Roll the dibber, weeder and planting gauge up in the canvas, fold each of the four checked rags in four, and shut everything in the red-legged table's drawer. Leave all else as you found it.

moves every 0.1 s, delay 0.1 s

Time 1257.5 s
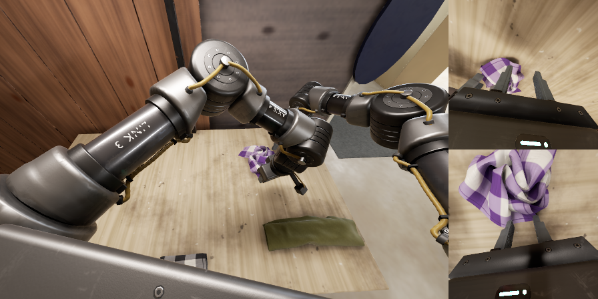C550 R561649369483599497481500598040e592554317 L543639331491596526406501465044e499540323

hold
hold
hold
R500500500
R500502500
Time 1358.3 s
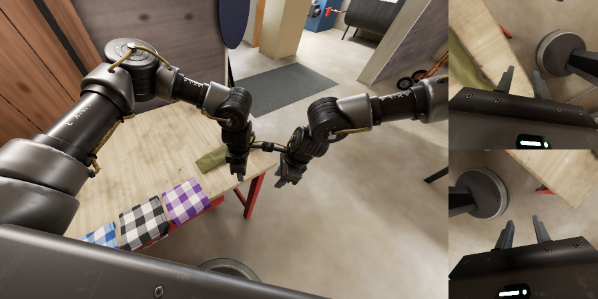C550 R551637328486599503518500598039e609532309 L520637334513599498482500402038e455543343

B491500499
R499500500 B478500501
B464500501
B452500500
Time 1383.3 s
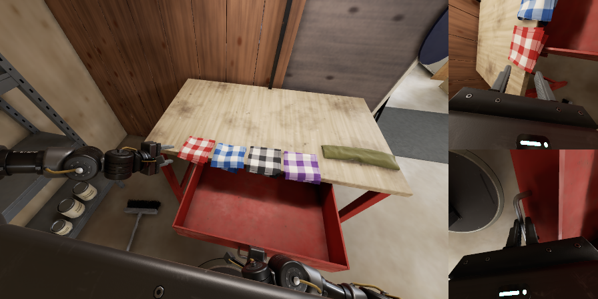C550 R529685274508593536520463591010e598640237 L450636358542562566487577437049e361567298

hold
hold
R499504492
R499503493
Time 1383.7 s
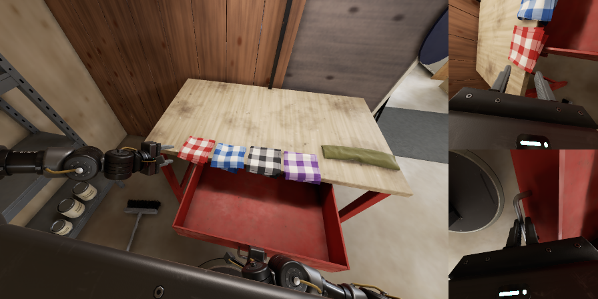C550 R529685274508593536520463591010e598640237 L450636358542562566487577437049e361567298

R500502494
R500502495498500500500
R500501496499500500504
R500500497
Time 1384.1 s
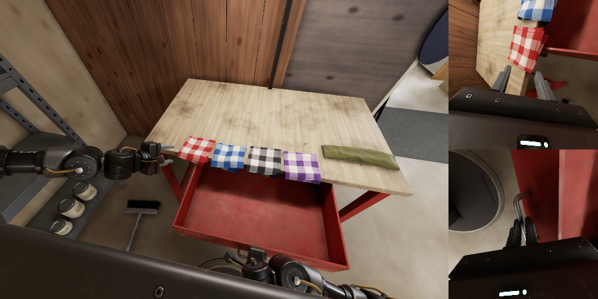C550 R529685274508593535520464591010e598641237 L450636358542562566487577437049e361567298

R500500498500500500510
hold
hold
hold
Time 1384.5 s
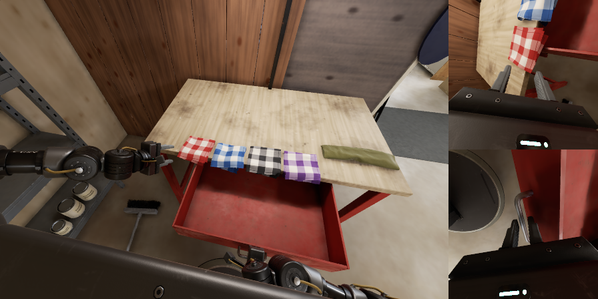C550 R529685274507593536520464591020e598641237 L450636358542562566487577437049e361567298

hold
R500500500500500500492
hold
hold
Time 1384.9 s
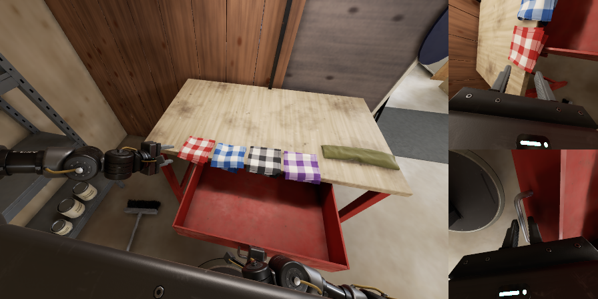C550 R529685274508593535520464591012e597641237 L450636358542562566487577437049e361567298

hold
hold
R500500499499500500506
hold
hold
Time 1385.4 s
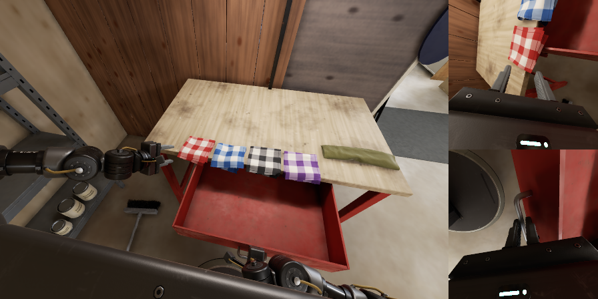C550 R529685274508593535520464591012e597641236 L450636358542562566487577437049e361567298

hold
hold
Re505497510
Re509494519
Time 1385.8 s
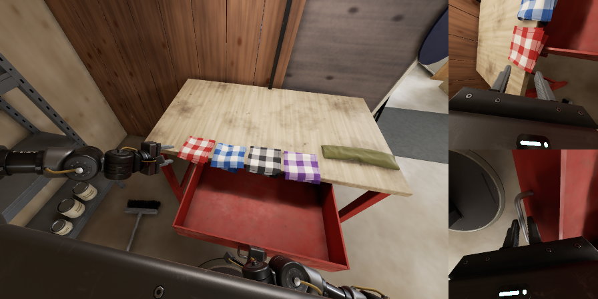C550 R529685274508594535520465591018e598640237 L450636358542562566487577437049e361567298

Re510492524
Re509492524
R500500500500500500506e507492524
R500498499e504494517
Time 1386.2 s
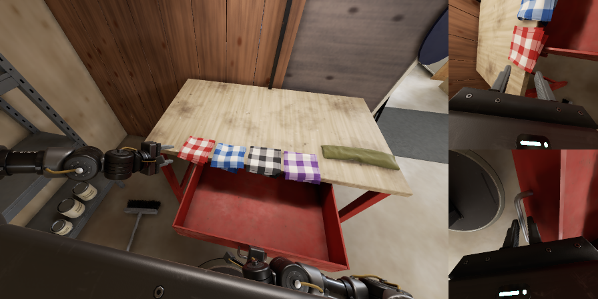C550 R529685274508593535520464591018e601637247 L450636358542562566487577437049e361567298

R500496499e502497508
R499493498501500500500e500500501
R499490496e499501499
R499488495
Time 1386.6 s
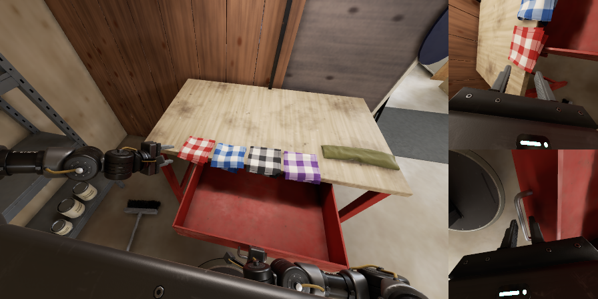C550 R529683273508593536520464591024e602637249 L450636358542562566487577437049e361567298

R499486495 L501500500
R499489497501499500500e500498509
Re502492523
R500499501500500500500e502489531
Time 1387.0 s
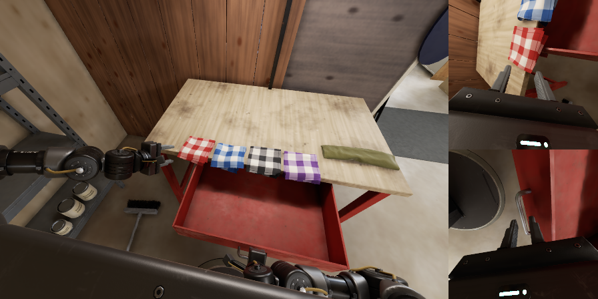C550 R529678272507593537519463591024e602635253 L451636358542562566487577437049e362567299

Re500488532
Re498488531
Re495487531
R500498499e494487529 L501499499
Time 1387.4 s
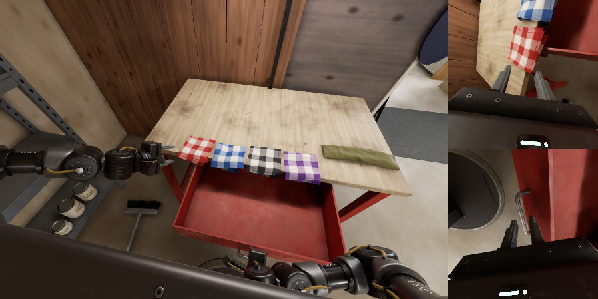C550 R529678272508593536519463591024e601630266 L451636358542562566487577437049e362567298

R502492499e497491519 L503500499
R502487499501500501500e500494511 L505500499
R501490500e499494511
Re495492515
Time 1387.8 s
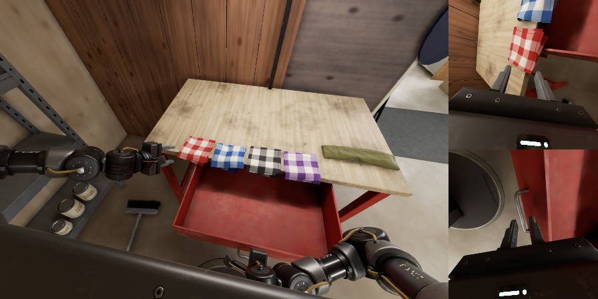C550 R529674271507593537520462591024e600627273 L452636358542562566487577437049e362567299

R501498500500500500503e495492516 L501500500500500500503
R503491502500499501500e500491514 L505501499
R505483504500499502505e504487516 L511500497
R508479507501499503500e506482519 L516499496
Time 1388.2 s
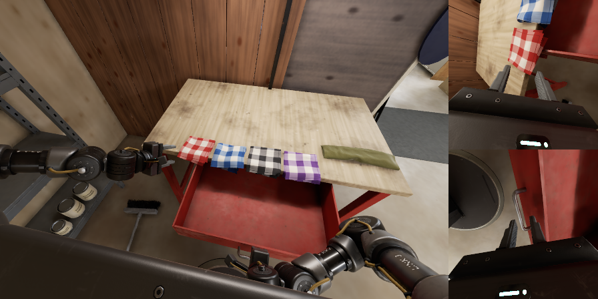C550 R530671272505593537519462591030e599623279 L453636357542562566487577437052e364568301

R509479510501499503504e507480521 L519500496500500500504
R510482516501499502500e510479519 L522501496
R511485523502499502505e511475520 L525502495
R512488529503499502500e512471522 L528502494
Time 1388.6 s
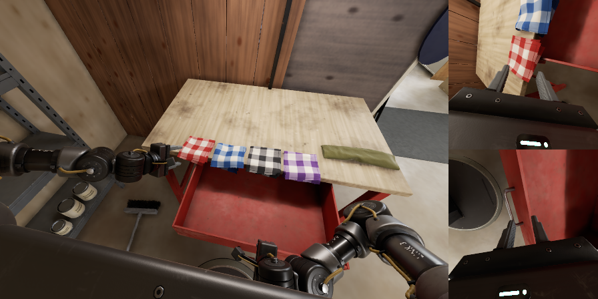C550 R533663277501592539519462590038e603613288 L461636356542562566487577437056e369572307

R514490533503499501506e515474516 L531503493500500500504
R514490535504499501500 L532503493
R514491536504499501505 L533503493e528513522
R515491536504499501500e524498486 L533503493e529512522
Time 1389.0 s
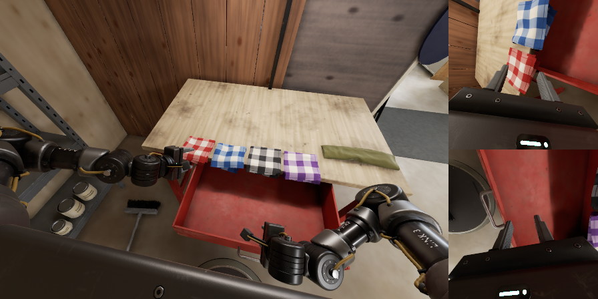C550 R539659291499590543519458589049e610605290 L474637353542562566487577437060e379578316

R515492536504499501505e520502484 L532503493500500500504e530512520
R514492536504499501500e515504486 L532503493e531513518
R513491537504499501505e509505488 L532503493e533511518
R513491537504499501500e505512484 L532503493e534509518
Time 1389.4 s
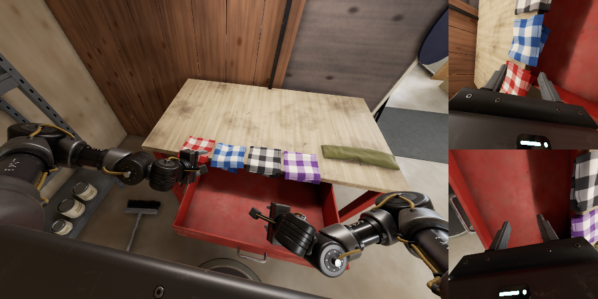C550 R545655306497588547518454587059e617607284 L487638350542562566487577437064e392583324

R514492537504499501506e502520478 L532503493500500500504e535507517
R514492537504500501500e497527473 L532503493e537506516
R514492535504500500504e491529472 L531503493e536509513
R513493532504500500500e486527476 L528502493e532515506
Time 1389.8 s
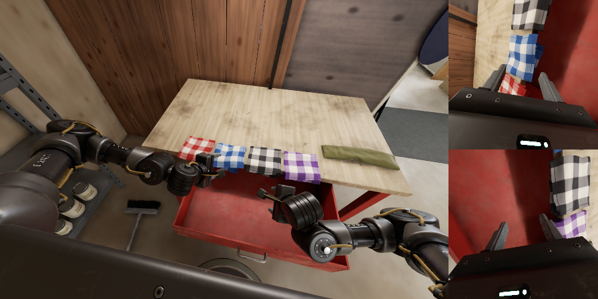C550 R550652321495586551518450585070e615617274 L501640347542562567487577437068e407586330

R512495527503500500500e483523481 L524503494e525522499
R508496520502500500500e485518487 L516502496e516521496
R505498512502500500500 L510501498e510516496
R502499506 L505500499e505508497
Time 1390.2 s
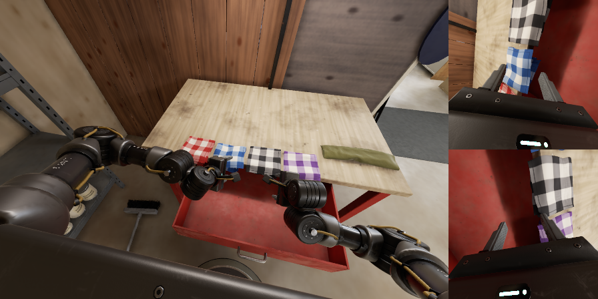C550 R555650331494584554518448583069e610625269 L509640345542562566487577437068e415593329

Le501503499
R500500500500500500500
hold
hold
B500500496
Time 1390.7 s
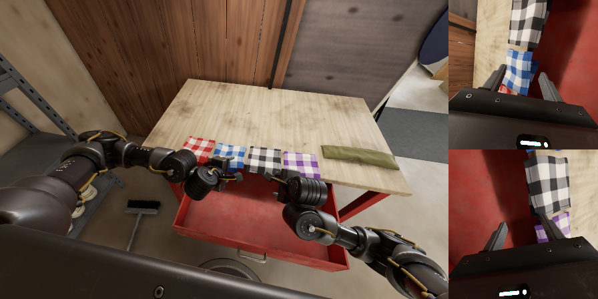C550 R555649332494583555518447583069e609625268 L510641345542562566487577437068e415594329

B500500484
B500500466
L502500500 B500500450
R502500499 B500500440
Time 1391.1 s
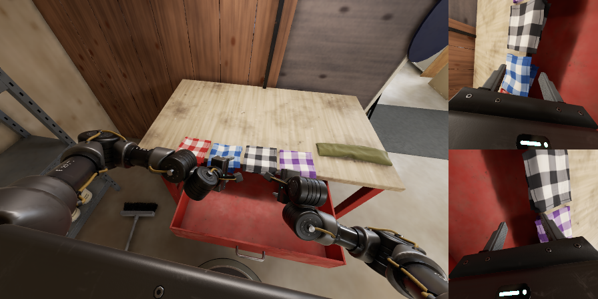C550 R555649332494584555518447583069e611625266 L511641345542562566487577437068e418594331

R502500499 L502500499 B500500436
B500500436
B500500442
B500500453
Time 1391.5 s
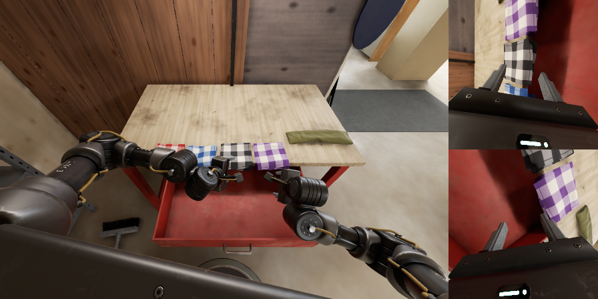C550 R555650332494584555518447583069e610625266 L511641345542562566487577437068e417595331

B500500470
L499500500 B500500487
R497500501 L497500500
hold
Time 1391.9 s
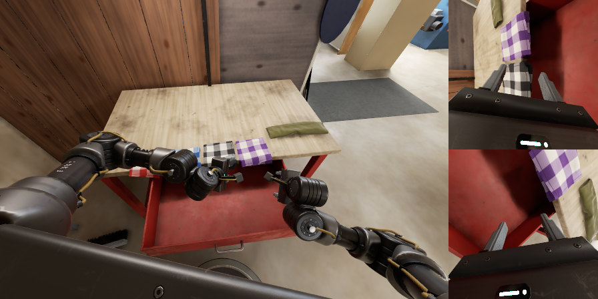C550 R555650332494583555518447583069e609625268 L510641345542562566487577437068e415595329

hold
L501500500
hold
hold
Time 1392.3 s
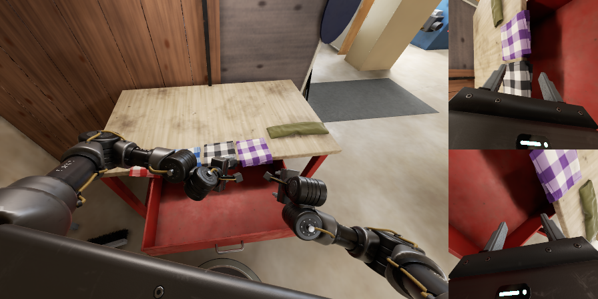C550 R555650332494583555518447583069e609625268 L510641345542562566487577437068e415594329

hold
Le497506496
Le492516488
Le489524481
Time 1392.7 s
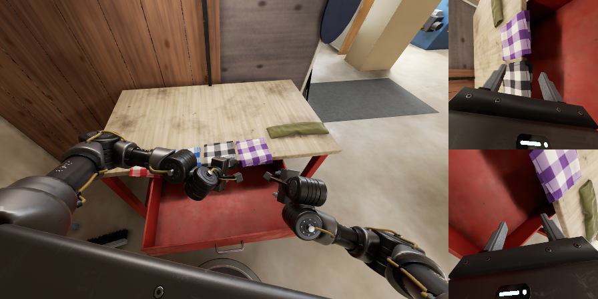C550 R555650332494584555518447583069e609625268 L510641345542562566487577437068e414597327

Le489526479
Le492524479
Le494523480
Le497521481
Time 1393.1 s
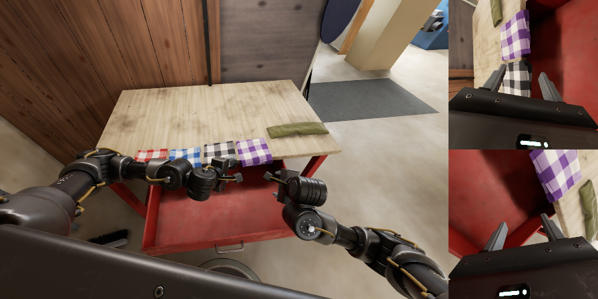C550 R555650332494584555518447583069e609625268 L510641345542562566487576437068e410609317

Le500520481
Le502520481
Le504521480
Le507521480
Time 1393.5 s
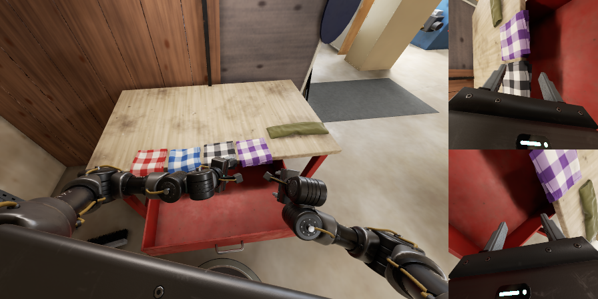C550 R555650332494584555518447583069e609625268 L510641345542562566487576437068e411618308

Le509522478
Le512522476
Le516523473
Le519524470
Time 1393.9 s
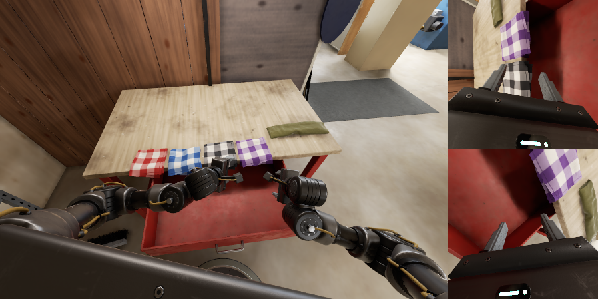C550 R555649332494584555518447583069e609625268 L510641345542562566487576437068e415628297

Le523524467
L500500502e526523465
Le524519469
hold
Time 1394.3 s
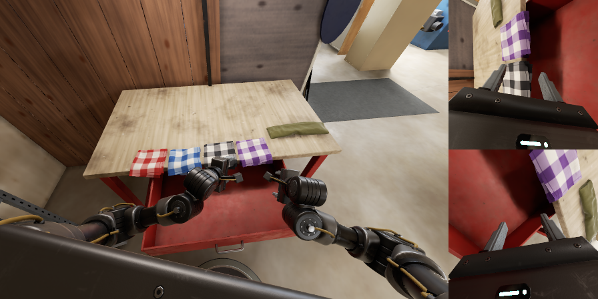C550 R555650332494583555518447583069e609625268 L510641345542562566487576437068e425638283

hold
hold
hold
hold
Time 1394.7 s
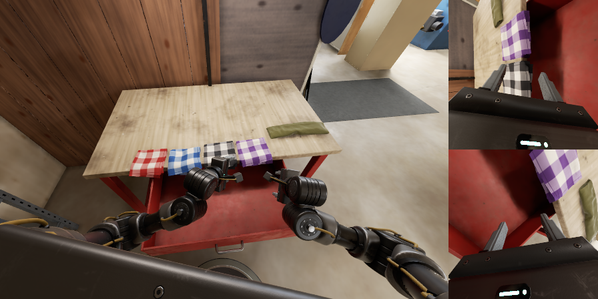C550 R555650332494584555518447583069e609625268 L510641345542562566487577437068e426638282

Re498503495
Re493512485
Re488519476
Re484521472 Le501501498
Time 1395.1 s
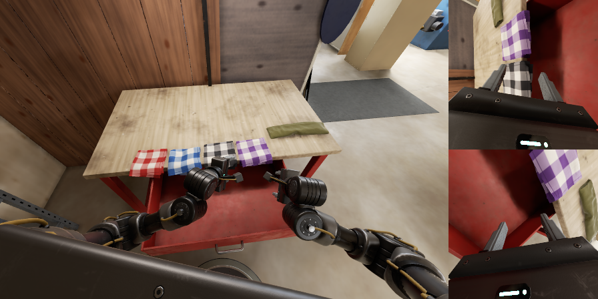C550 R555650332494584554518447583069e607629263 L510641345542562566487577437068e426638283

Re481520472
Re480519473
Re478517474
Re476515476 L499500500
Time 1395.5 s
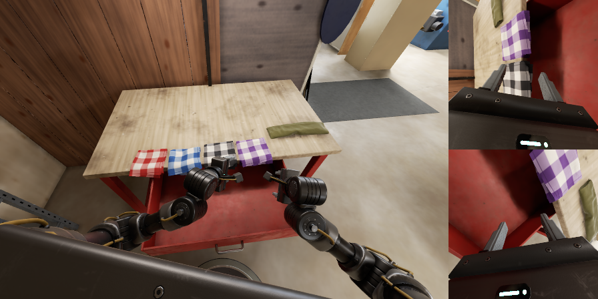C550 R555649332494584554518447583069e599637252 L510641345542562566487577437068e426638282

Re474514477
Re473513479
Re471511481
Re478507486
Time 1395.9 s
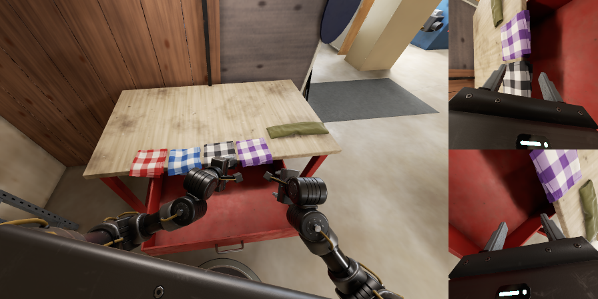C550 R555649332494584554518447583069e587642243 L510641345542562566487577437068e426639282

hold
hold
hold
R500501504502499499500 L503502501501499500500
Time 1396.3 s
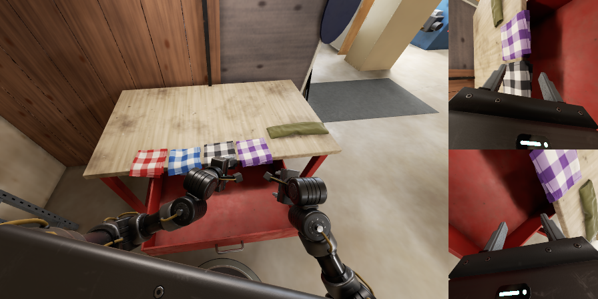C550 R555650332494583555518447583069e585643242 L510641345542562566487577437068e426639282

R499501508503498499503 L505504503502498499504
R499503515506497498500 L507507506504497499500e506497510
R499504522510495497506 L510510507506495498507
R499506529513494495500 L514513509507494497500
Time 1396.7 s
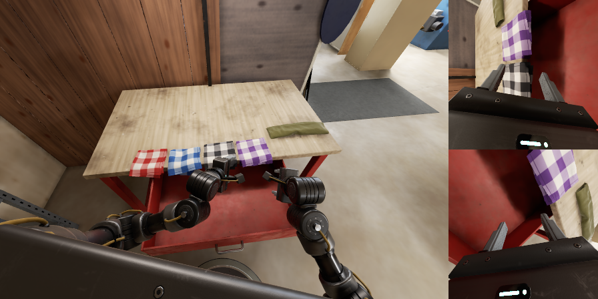C550 R555650336494580560514441580076e579644240 L513643347541558570490579440075e429638285

R499506532514493494500 L516515510508493497500
R500507533515493493500e446501491 L516516511509493496500
R500508532515495494504e465499495 L516516511509494496504
R500509530516497494500e490499498 L515517510509495497500
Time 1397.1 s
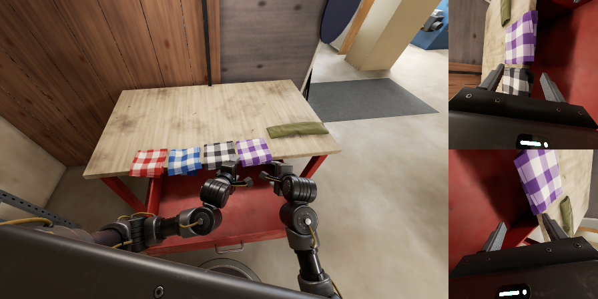C550 R554653350493568573501426568080e560645237 L519649351536548580500586449079e436640282

R500510526516498495500e501500497 L515517510509496497500
R500512520516500496500 L512518510508497498500
R500513515516503497500 L509519510507499499500
R500513510515504498500 L506518510505500500500
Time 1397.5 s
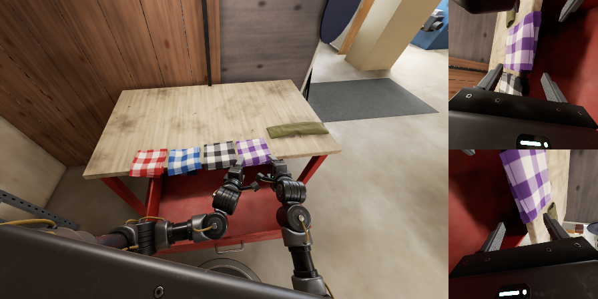C550 R554658360496550586495414550079e560645236 L524656356533536587505591460079e441641280

R499512507513504499500 L505515509505500501500
R500509504510503499500 L504511506
R500505502506502500500 L502507503502500500500
R500502501503501500500
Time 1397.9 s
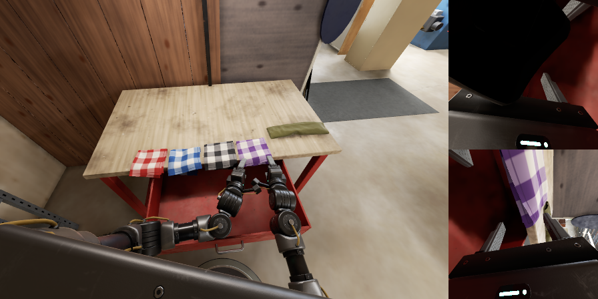C550 R554662362501535594495407535079e559645233 L527662359533531589504594465079e443640280

L500501500
hold
hold
hold
hold
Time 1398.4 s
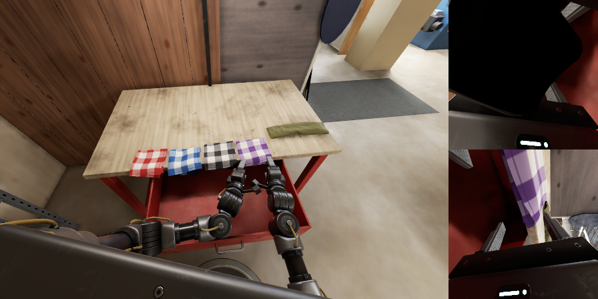C550 R554663362502534594496406534079e559645233 L527663359533531589505594466079e444640280

hold
R500499501
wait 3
R500500502 L500499502
R499499504 L501499504
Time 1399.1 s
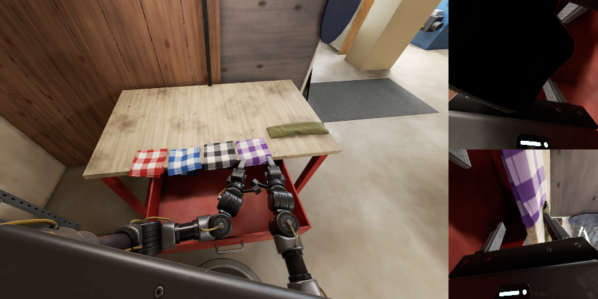C550 R554663363502534594496406534079e559645234 L527663359533531589505594466079e444640280

R498498508 L502498508
R497498510 L502498510
R497498512 L502498512
R497498513 L502498513
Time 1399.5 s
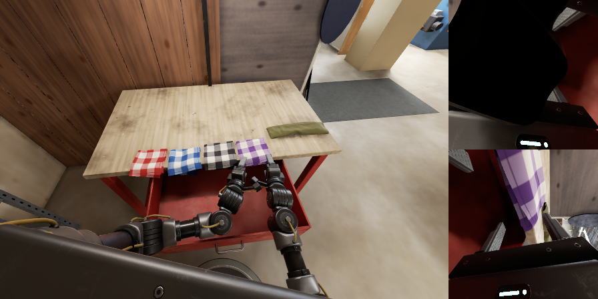C550 R553662366502534594496406534079e558644238 L527662362533531589505594466079e445640282

R497497513 L503497513
R498497512500500500497 L503496512500500500497
R498496509 L502496509
R498496505 L501495506
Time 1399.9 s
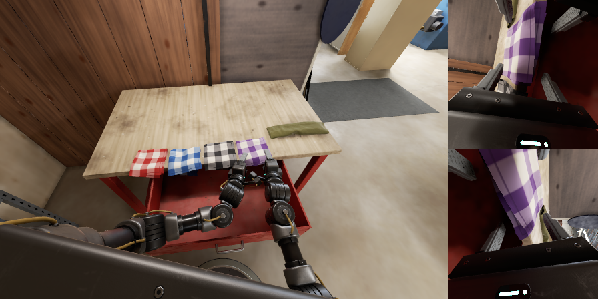C550 R552661371502534594496406534079e557643243 L528661367533531589505594466079e446638285

R499494501500500500491 L501495501500500500491
R500494498500500500488 L501495497500500500488
R501495495 L501495494
R501495494500500500492 L501495494500500500492
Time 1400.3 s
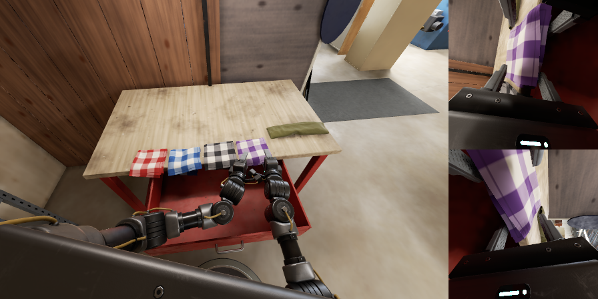C550 R552659372502534594496406534064e557643242 L529659368533531589505594466064e446638286

R501495493 L501495494
R500495494500500500491 L501495494500500500491
R500495495 L500495495
R500495496500500500494 L500495496500500500494
